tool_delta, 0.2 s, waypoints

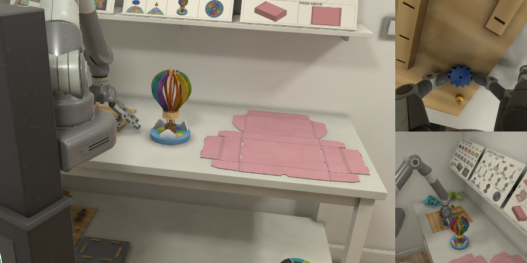R -325 649 1447, 1 100 0, 97 -1 24, 54, tips 0 -40 163, 30 125 157, 0 38 166, -30 125 157. Base. Camera 666, 2 41 91, 100 -5 0

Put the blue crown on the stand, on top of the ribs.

R500500502500500500501t500499501i500499500m500500500r500500500 B500500500
